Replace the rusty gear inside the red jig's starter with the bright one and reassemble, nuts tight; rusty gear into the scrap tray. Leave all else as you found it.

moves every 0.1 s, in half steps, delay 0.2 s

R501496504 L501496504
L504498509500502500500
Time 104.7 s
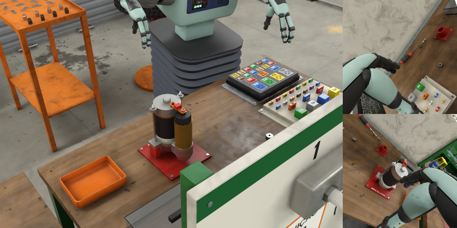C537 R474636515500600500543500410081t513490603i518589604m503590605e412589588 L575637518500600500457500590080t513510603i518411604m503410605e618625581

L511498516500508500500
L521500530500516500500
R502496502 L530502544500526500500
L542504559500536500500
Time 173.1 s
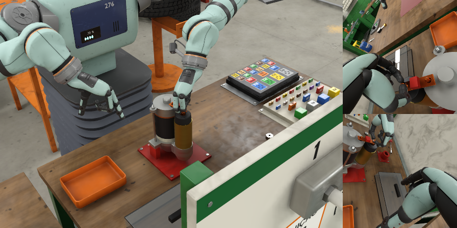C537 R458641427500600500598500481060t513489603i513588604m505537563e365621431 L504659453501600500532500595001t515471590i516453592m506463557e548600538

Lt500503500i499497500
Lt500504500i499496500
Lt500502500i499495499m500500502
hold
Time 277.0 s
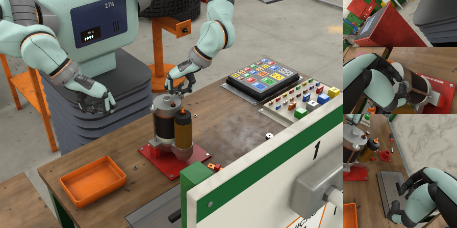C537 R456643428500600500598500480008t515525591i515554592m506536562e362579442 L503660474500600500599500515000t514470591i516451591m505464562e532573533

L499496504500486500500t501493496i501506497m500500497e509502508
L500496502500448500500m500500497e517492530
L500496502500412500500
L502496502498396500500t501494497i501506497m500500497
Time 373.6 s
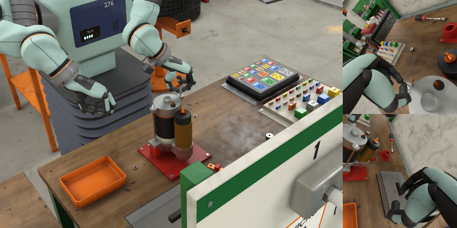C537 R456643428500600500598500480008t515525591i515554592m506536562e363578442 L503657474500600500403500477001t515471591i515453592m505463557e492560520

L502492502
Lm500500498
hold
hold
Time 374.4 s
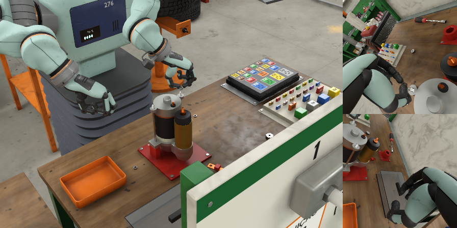C537 R455643428501600500598500480008t515525591i515554592m506536562e363578442 L505655475500600500402500481001t515471591i515453592m505463553e494558522

L551516520500560500500e574498530
L559538521500568500500e590514527
L557558521500568500500e609538525
L555572521500566500500e639572530
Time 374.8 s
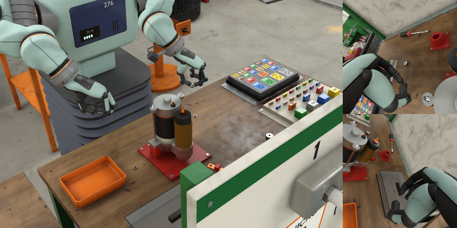C537 R455643428501600500598500480008t515525591i515554592m506536562e363578442 L515659478500600500403500524001t515471591i515453592m505463553e509557529

L553580520498566500500e656602548
L553582520498566500500e650620569
L553582520498564500500e628626585
L555580521498562500500e594612585
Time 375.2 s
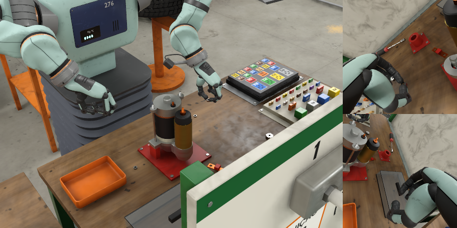C537 R456643428501600500598500480008t515525591i515554592m506536562e363578442 L526676482500600501426499568001t515471591i515453592m505463553e540577539

L553580520498560500500e559588566
L548576517498554500500e537564544
L536568515498542500500e520554524
L525558509498528500500
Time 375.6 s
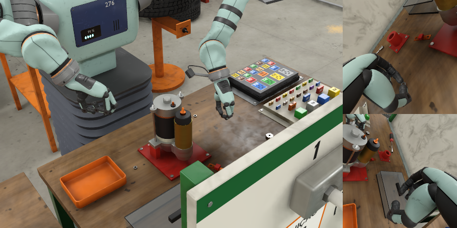C537 R456643428500600500598500480008t515525591i515554592m506536562e363578442 L538694486500600501463499593001t515471591i515453592m505463553e554596553

L513542505498516500500
L504528503
L502514502
L500506502
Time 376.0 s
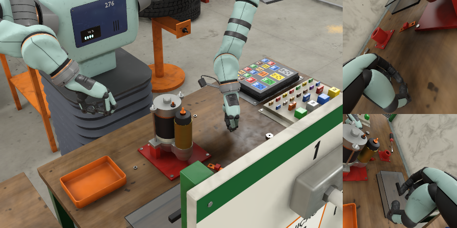C537 R456643428500600500598500480008t515525591i515554592m506536562e363578442 L541704487500600500477500597001t515471591i515453592m505463553e556605555

hold
hold
hold
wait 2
L498496502
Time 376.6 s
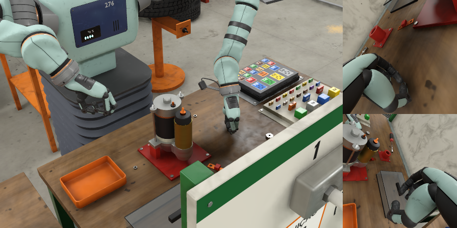C537 R456643428500600500598500480008t515525591i515554592m506536562e363578442 L541705487500600500476500597001t515471591i515453592m505463553e556606555

hold
L498496500
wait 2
Lt500495498i501506497m500499500
Lt500498499i500502499
Lt500501500i500499500m500501500
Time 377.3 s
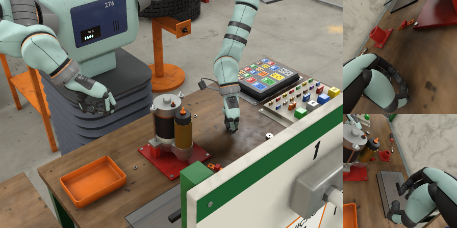C537 R456643428500600500598500480008t515525591i515554592m506536562e363578442 L541705487500600500476500597001t515471591i515453592m505463553e556606555

Lt500502500i500498500m500501500
Lt500503500i500497500
Lt500505500i499493500m500500503
Lt500503500m500500505
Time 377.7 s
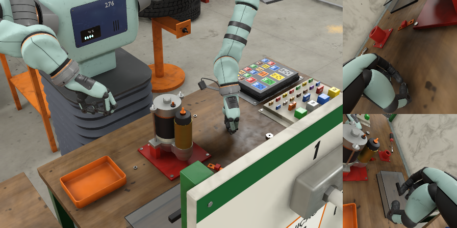C537 R456643428500600500598500480008t515525591i515554592m506536562e363578442 L541705487500600500476500597003t515473591i515452592m505463553e556606555

Lt500501500m500499506
Lm500500505
L500494502m500500504
L500488502m500500503
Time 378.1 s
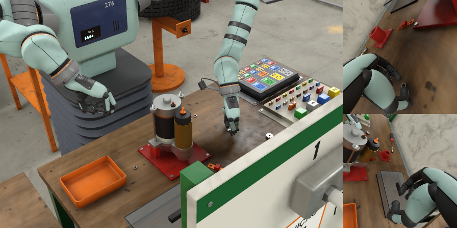C537 R456643428500600500598500480008t515525591i515554592m506536562e363578442 L541705487500600500476500597008t515475591i515446592m505463559e556606555

L498480502
L498472502
L499466504m500500501
L500464502
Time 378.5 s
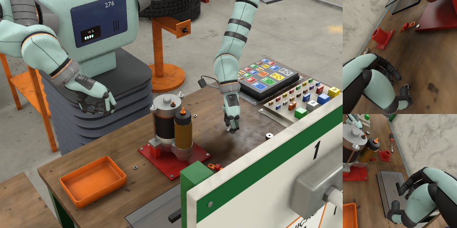C537 R456643428500600500598500480008t515525591i515554592m506536562e363578442 L541701487500600500476500597008t515475591i514446592m505463562e556603555

L498472502
L500480502
hold
L500494502
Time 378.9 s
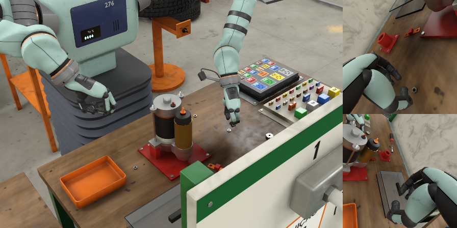C537 R456643428500600500598500480008t515525591i515554592m506536562e363578442 L541696487500600500476500597008t515475591i514446592m505463562e555598556

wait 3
Lt500502503i500497504m500500503
Lt500512510i498486511m499497517
Lt501525514i500474513m498479536
Lt500528510i502470507m498459538
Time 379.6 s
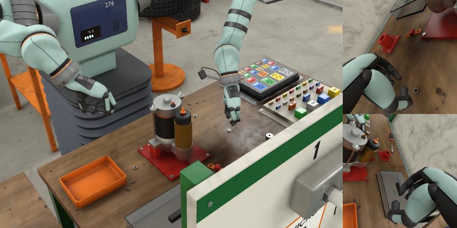C537 R456643428500600500598500480008t515525591i515554592m506536562e363578442 L541695487500600500476500597010t515476592i514444594m505464564e555597556

Lt499525503i502480501m499451526
Lt498514498i504491499m500469510
Li503496500m500482501
Lt499503499m500492500
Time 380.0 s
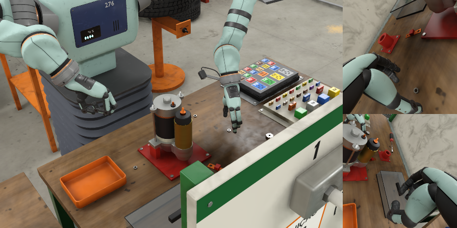C537 R456643428500600500598500480008t515525591i515554592m506536562e363578442 L541695487500600500476500597075t514506604i515413604m503423605e555597556

hold
hold
L492488499500502500500
L484476497
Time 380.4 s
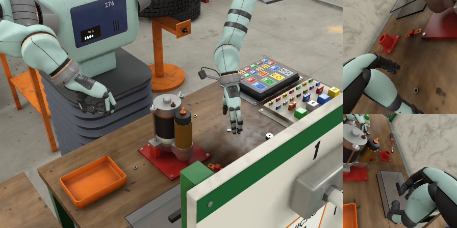C537 R456643428500600500598500480008t515525591i515554592m506536562e363578442 L541695487500600500476500597080t513511603i518412605m503411606e555597556

L473458491500506500500
L462440485500508500500
L450426482500510500500e478446488
L445418479500510500500e477450492
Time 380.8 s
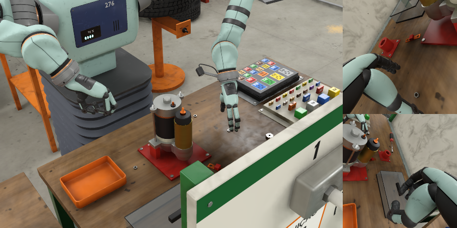C537 R456643428500600500598500480008t515525591i515554592m506536562e363578442 L537689485500600500479500598080t513511603i518413605m503411606e553590555

L443416479500512500500
L443416479500512500500e467440490
L443414479500512500500e463438491
L443416479500512502500e454434487
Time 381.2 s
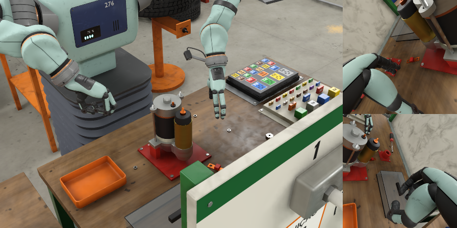C537 R456643428500600500598500480008t515525591i515554592m506536562e363578442 L525672480501600500488500599080t513511603i518412605m503411606e547577553

L439422476500512502500e450438484
L435434476500514500500e461460482
L428454472500516500500e467478471
L424474469500516500500e465486457
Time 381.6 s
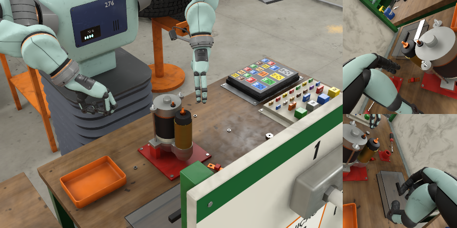C537 R456643428500600500598500480008t515525591i515554592m506536562e363578442 L512654475500600500497500600080t513511603i518412605m503411606e537565551

L432496473500514500500
L443510479500512502500
L463516489500508502500
L482516497
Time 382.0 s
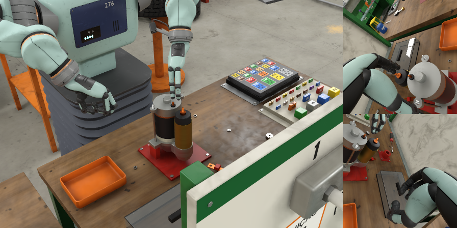C537 R456643428500600500598500480008t515525591i515554592m506536562e363578442 L497651468501600500508500600080t513511603i518412605m503411606e531564541

hold
L499500504
hold
L500498502500502500500
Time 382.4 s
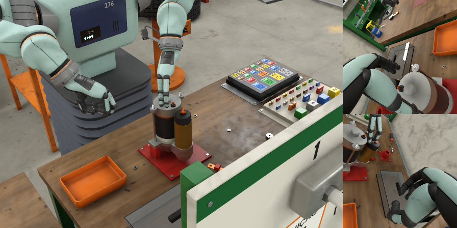C537 R456643428500600500598500480008t515525591i515554592m506536562e363578442 L493654467500600500510500599080t513511603i518412605m503411606e531566539

hold
hold
L501498504
hold
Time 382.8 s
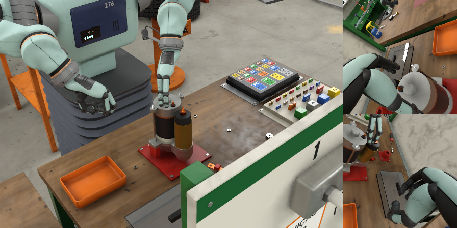C537 R456643428500600500598500480008t515525591i515554592m506536562e363578442 L493654467500600500511500599080t513511603i518412605m503411606e531566538

hold
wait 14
L499502504
L500508502
L502516502
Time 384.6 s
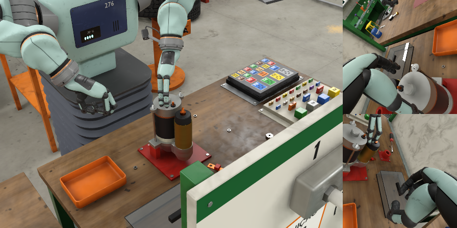C537 R456643428500600500598500480008t515525591i515554592m506536562e363578442 L493654467500600500511500599080t513511603i518412605m503411606e531566538

L502524502
L502524502498500500500
L500520502
L499512504
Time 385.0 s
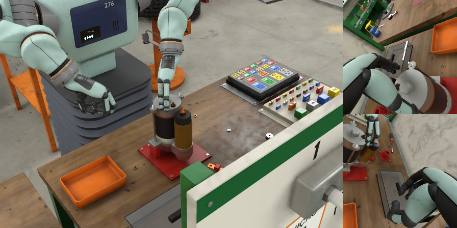C537 R456643428500600500598500480008t515525591i515554592m506536562e363578442 L493659467500600500511500599080t513511603i518412605m503411606e533571536

L499506504
hold
hold
Lt500492502i500503501m500502500
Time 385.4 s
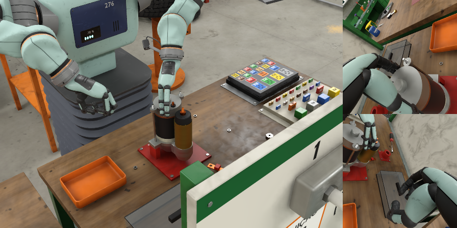C537 R456643428500600500598500480008t515525591i515554592m506536562e363578442 L493662467500600500511500599080t513511603i518412605m503411606e534573535

Lt500490502i500505501m500505500
Li500505500
Lt500494500i500502500m500504500
L501498504t499500500i500496499m500504500
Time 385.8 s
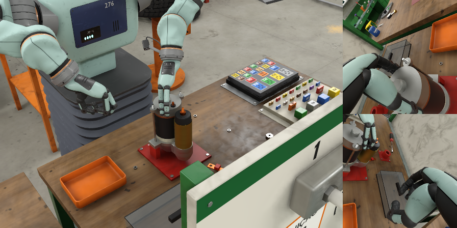C537 R456643428500600500598500480008t515525591i515554592m506536562e363578442 L493661467500600500511500599076t513504604i518417606m503415606e534573535

Lm500504500
Lm500504500
Lt500497501i500499500m500499500
Lt500487502i500507502m500503500
Lt501476501i499514503m500507500
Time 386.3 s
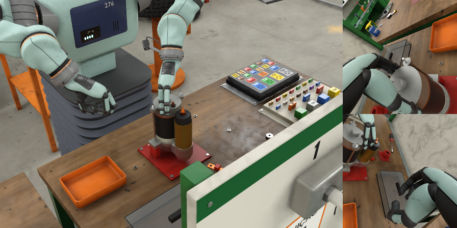C537 R456643428500600500598500480008t515525591i515554592m506536562e363578442 L493662467500600500511500599077t512505604i518413605m503418606e534573535

Lt501470499i499518503m500511500
Lm500512500
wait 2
L500492502
L500486502
